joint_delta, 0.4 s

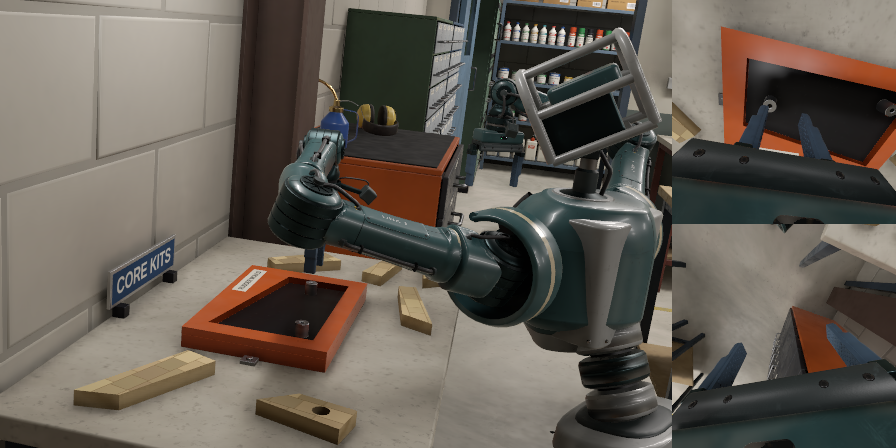R joints 149 60 -129 93 -63 104 -125, 416 -376 182, 0 0 -100, 47 88 0, 110. L joints 117 58 -99 114 109 -98 84, 394 248 90, -1 0 -100, -47 88 0, 42. Torso joints 257. Base. Camera -512 1267 509, 63 -74 -24, -74 -66 10

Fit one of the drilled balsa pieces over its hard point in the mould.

L560708509624509411406533 B500500500
